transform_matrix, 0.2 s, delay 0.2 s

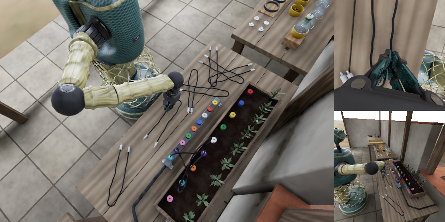R 600 -226 34, -4 -24 -97, -99 17 0, 5. Camera 931 -605 1100, -28 30 -91, 81 59 -5
matrix: -0.165 -0.985 -0.040 0.600 -0.955 0.170 -0.242 -0.226 0.245 -0.001 -0.969 0.034; gripper: 0.005

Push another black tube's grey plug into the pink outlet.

matrix: -0.165 -0.986 -0.040 0.598 -0.956 0.169 -0.241 -0.226 0.244 -0.001 -0.970 0.032; gripper: 0.000
